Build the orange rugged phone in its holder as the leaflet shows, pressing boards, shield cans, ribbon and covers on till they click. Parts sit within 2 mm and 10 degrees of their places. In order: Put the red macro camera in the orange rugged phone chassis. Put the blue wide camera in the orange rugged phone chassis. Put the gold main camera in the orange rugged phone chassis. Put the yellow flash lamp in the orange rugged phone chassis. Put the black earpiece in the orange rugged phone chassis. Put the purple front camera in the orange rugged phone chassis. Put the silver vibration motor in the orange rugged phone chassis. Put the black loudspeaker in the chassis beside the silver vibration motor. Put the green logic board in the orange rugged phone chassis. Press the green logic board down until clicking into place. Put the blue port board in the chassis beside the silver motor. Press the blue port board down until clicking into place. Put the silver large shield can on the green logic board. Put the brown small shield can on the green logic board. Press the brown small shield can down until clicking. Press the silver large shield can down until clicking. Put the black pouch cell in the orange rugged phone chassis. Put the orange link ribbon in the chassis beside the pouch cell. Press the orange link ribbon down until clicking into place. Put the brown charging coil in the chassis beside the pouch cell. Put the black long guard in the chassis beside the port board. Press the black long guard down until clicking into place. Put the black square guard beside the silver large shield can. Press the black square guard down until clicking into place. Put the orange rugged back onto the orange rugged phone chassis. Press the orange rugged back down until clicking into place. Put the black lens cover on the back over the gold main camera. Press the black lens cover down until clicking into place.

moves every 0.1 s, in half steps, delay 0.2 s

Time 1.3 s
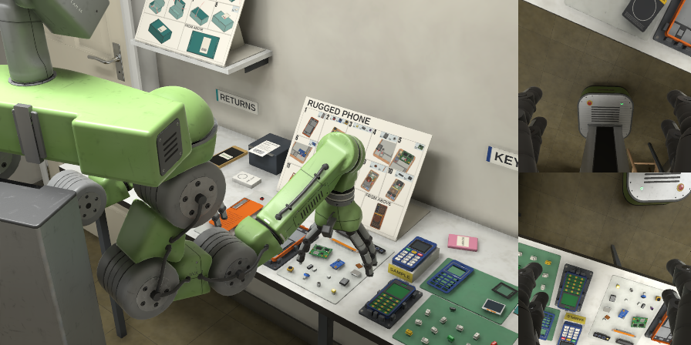C530 R539716530500600500406500534126t518426647i518574647m482574647r482426647e484681484 L456728592500600500594500466126t518574647i518426647m482426647r482574647e405680537

R497498499 L497498499
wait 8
L496500500
R495500503 L484500503
R488502508 L466500512
R480504514 L442498522
R475504521498500501500 L420498533
R468506529 L396498542
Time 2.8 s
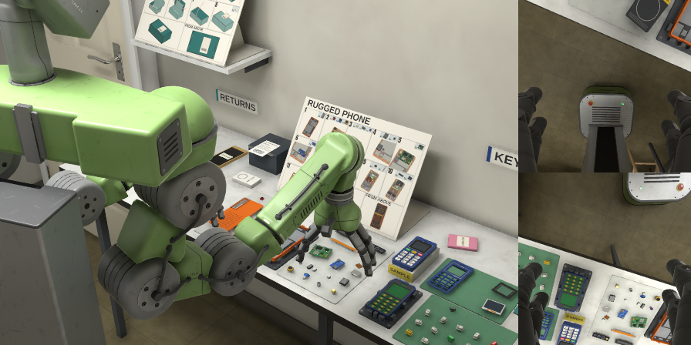C530 R538717531500600500406500534126t518426647i518574647m482574647r482426647e483682485 L453728594500600500594500466126t518574647i518426647m482426647r482574647e403680537

R463508534 L380500550
R461510535498500501500 L371500555
R462510536 L371498555
R462512536498500501500 L371498555
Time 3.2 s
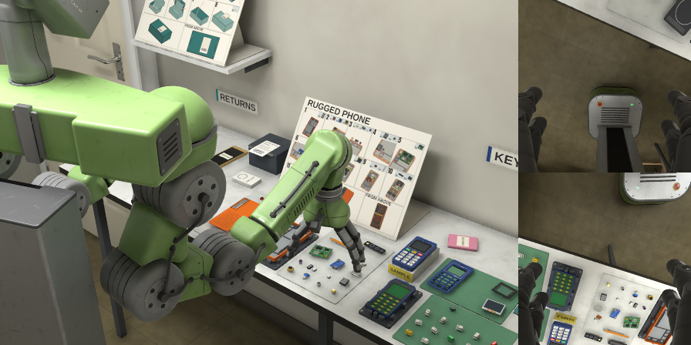C530 R533719537499600499406500534126t518426647i518574647m482574647r482426647e482683486 L433728602500600500594500466126t518574647i518426647m482426647r482574647e395680537

R462512536498500501500 L373500554
R461510535498500501500 L373500554
R463510534498500501500 L374500553
R468508529 L390498548
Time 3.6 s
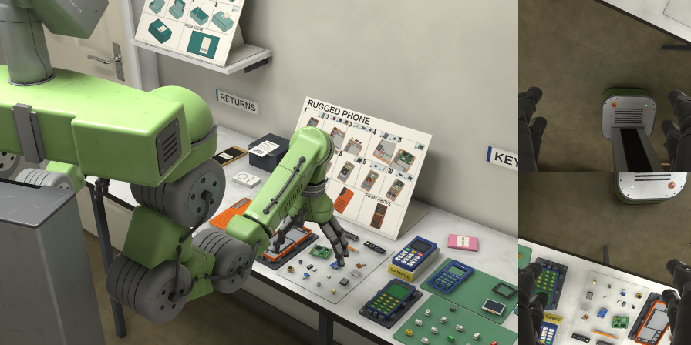C530 R525721545499600497406500534126t518426647i518574647m482574647r482426647e482684489 L407728614501600500594499466126t518574647i518426647m482426647r482574647e386679541

R474508524 L409498538
R482504518 L433498526
R487504511 L455496518
L478498506
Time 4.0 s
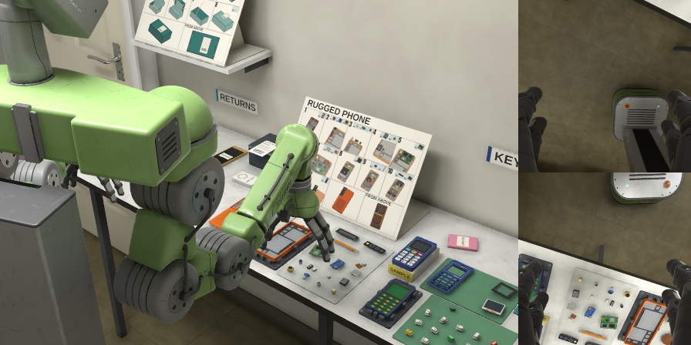C530 R518723551499600495406501534126t518426647i518574647m482574647r482426647e481685492 L384728624501600500594499466126t518574647i518426647m482426647r482574647e379676548

R499500498498500501500
hold
hold
R499498498
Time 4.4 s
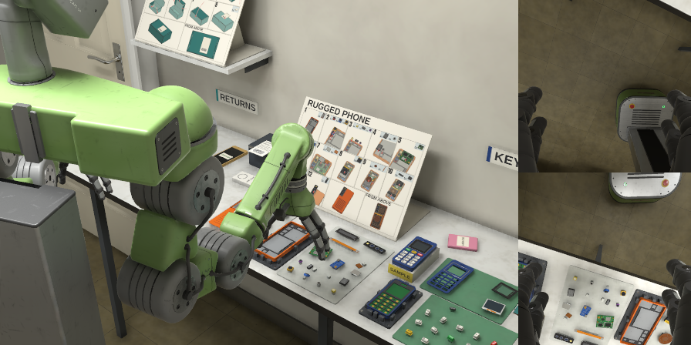C530 R517724553499600495406500534126t518426647i518574647m482574647r482426647e481686492 L378728626500600500594500466126t518574647i518426647m482426647r482574647e377676550

hold
hold
L500496496
hold
hold
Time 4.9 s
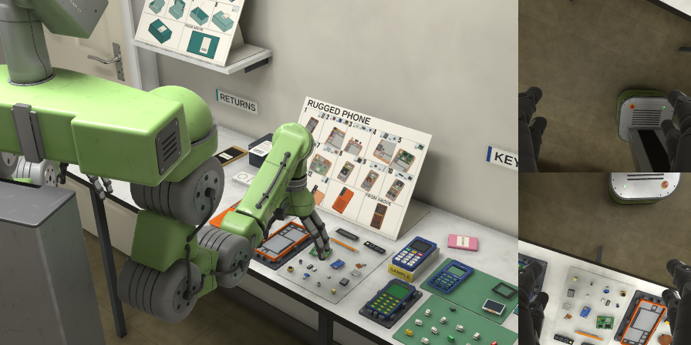C530 R516724553498600495406500534126t518426647i518574647m482574647r482426647e481685493 L378728626500600500594500466126t518574647i518426647m482426647r482574647e377676550

hold
B502502498
B508507493
L500500500 B518514484
B528522476
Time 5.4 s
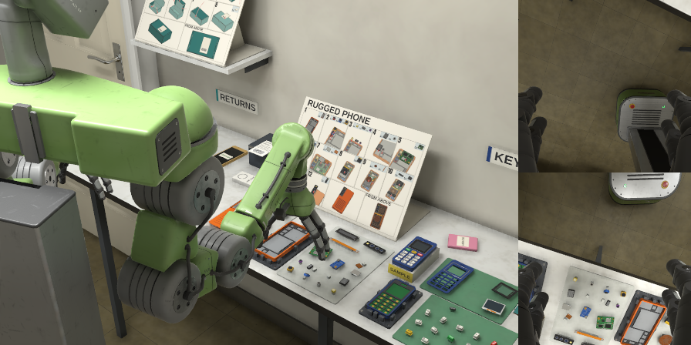C530 R517724553498600495406500534126t518426647i518574647m482574647r482426647e481685493 L378728626500600500594500466126t518574647i518426647m482426647r482574647e377676550

R497502508500500500500 B536528469
B543534463
R497500506 B549538458
B553540455
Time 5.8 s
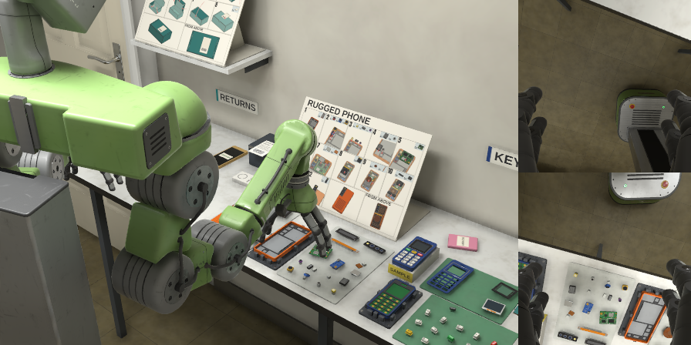C530 R518724558498600495408500540126t518426647i518574647m482574647r482426647e478685501 L384727640500600501592500460126t518574647i518426647m482426647r482574647e378676565

B554541453
B554541453
B552540455
B548536458
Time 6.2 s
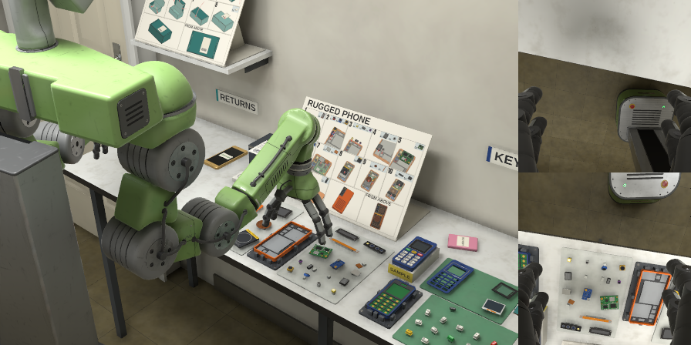C530 R520724572497600495414500552126t518426647i518574647m482574647r482426647e474685519 L398728670500600500586500449126t518574647i518426647m482426647r482574647e383676595

B542532463
B535527469
B526521477
B517514485
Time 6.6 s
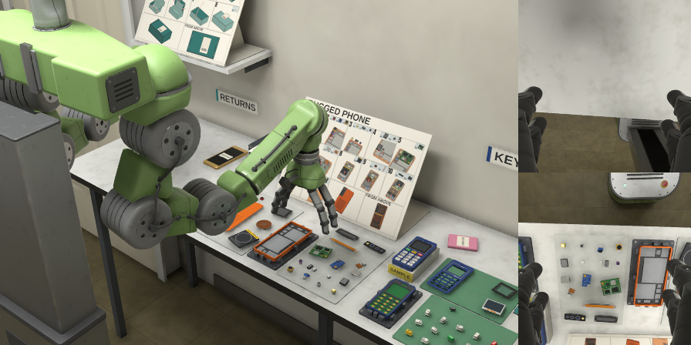C530 R525724583497600495421500562126t518426647i518574647m482574647r482426647e472685535 L416728695500600500579500438126t518574647i518426647m482426647r482574647e391676622

B508507493
hold
hold
hold
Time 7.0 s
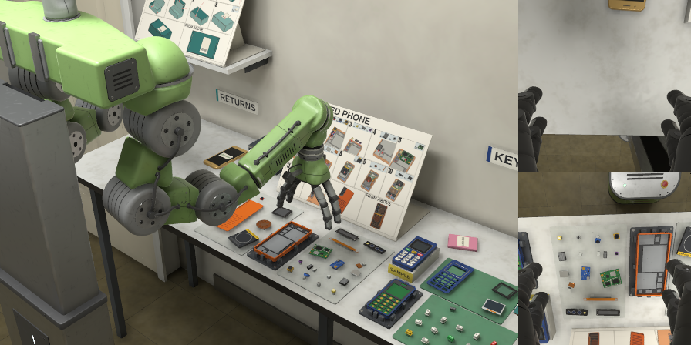C530 R527724587497600496424500566126t518426647i518574647m482574647r482426647e472685542 L424728705500600500576500435126t518574647i518426647m482426647r482574647e396676633

hold
hold
hold
hold
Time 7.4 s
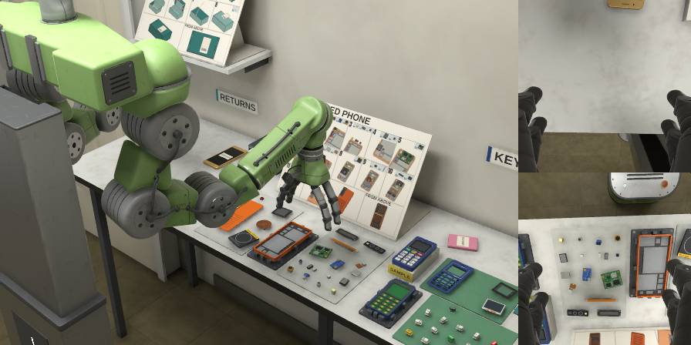C530 R527724586497600496424500565126t518426647i518574647m482574647r482426647e472685542 L423727703500600500576500435126t518574647i518426647m482426647r482574647e396676633

hold
hold
R500498497500490500500t500505500i500495500m500495500r500505500
R501500501499480501500t500510500i500490500m500490500r500510500
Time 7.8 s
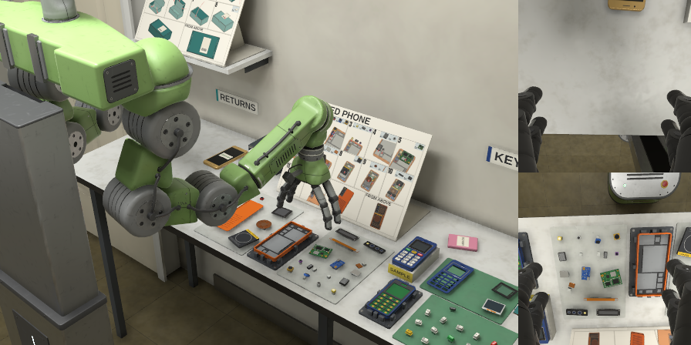C530 R527724587497600496424500565126t518426647i518574647m482574647r482426647e472685543 L423728704500600500576500435126t518574647i518426647m482426647r482574647e396676633

R503506503497466503500t500511500i500489500m500489500r500511500
R504516504496452502500t500510500i500489500m500489500r500511500
R504538504496438502500t500507500i500490500m500490500r500510500
R503560506496428502500t500505500i500496500m500496500r500504500e499518507
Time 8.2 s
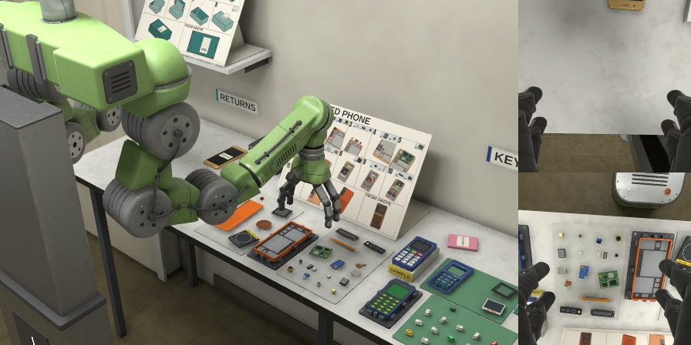C530 R527724587496600495416500555113t518436647i518564647m482564647r482436647e473684543 L423728704500600500576500435126t518574647i518426647m482426647r482574647e396676633

R504568507494422500500t500505500i500496500m500496500r500504500e496516504
R504562507493420499500t500500501i500491501m500491501r500509501
R504556507494420497500t500518501i500465497m500465497r500535497
R506550505494422497500t500501499i500500499m500500499r500500499
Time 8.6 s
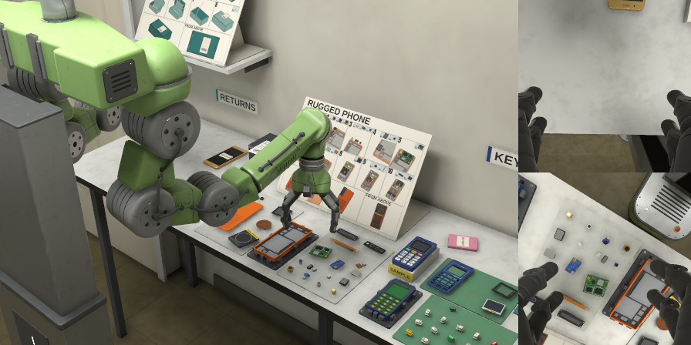C530 R528735588499599489400500508096t518444647i518556647m482556647r482444647e473687544 L423728704500600500576500435126t518574647i518426647m482426647r482574647e396676633

R504542504496432496500i500510499m500510499r500490499
R503534503497444497500
R501526501499460499500
R500518500499472499500
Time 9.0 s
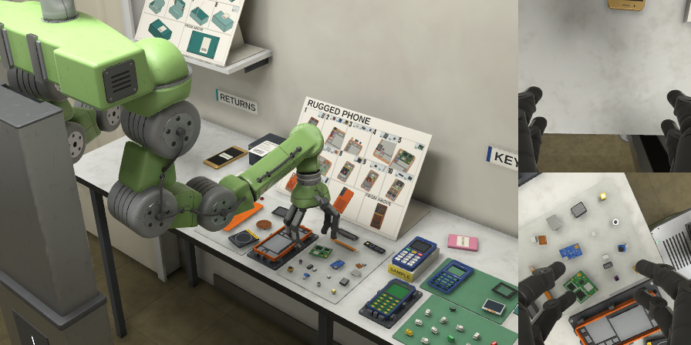C530 R530746590507599486411500455082t518448647i518546647m482546647r482454647e471690544 L423728704500600500576500435126t518574647i518426647m482426647r482574647e396676633

R500508500500486497500
hold
hold
hold
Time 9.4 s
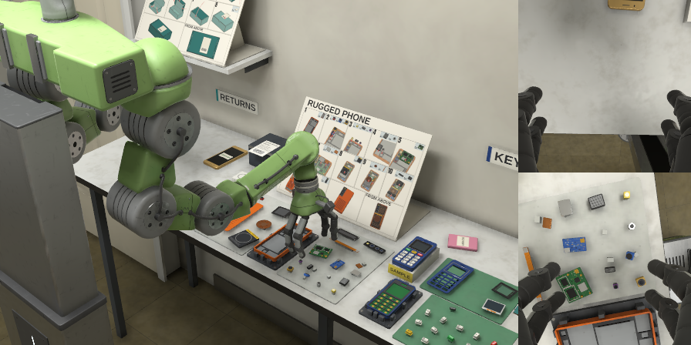C530 R530750590511598486423500436092t518446646i518554647m482554647r482446647e470692544 L423728704500600500576500435126t518574647i518426647m482426647r482574647e396676633

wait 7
R498498496
hold
hold
hold
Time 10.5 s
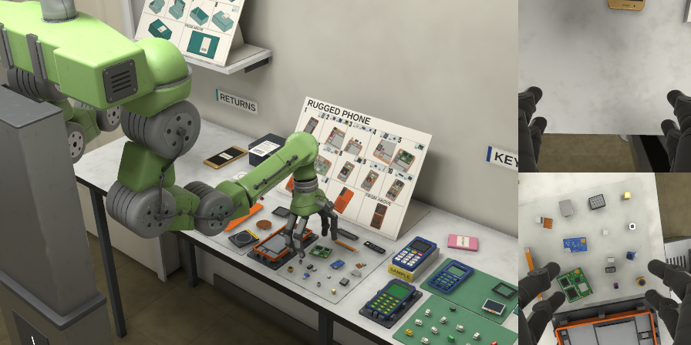C530 R530750590511598487423500437092t518446646i518554647m482554647r482446647e469692543 L423728704500600500576500435126t518574647i518426647m482426647r482574647e396676633

R492500512500506500500
R483500527500514500500
R471498549500524500500
R460498569500534500500
